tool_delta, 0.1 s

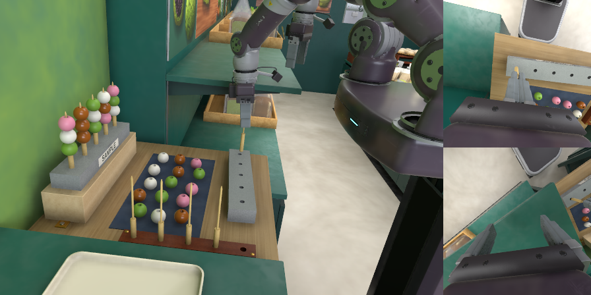R 262 191 1127, 0 100 0, -50 0 -87, 94. L 99 340 919, 11 99 0, -7 1 -100, 3. Base. Camera 450, 4 42 91, 100 -9 0

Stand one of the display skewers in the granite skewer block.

R500500500 L495501516499499500497 B500500500
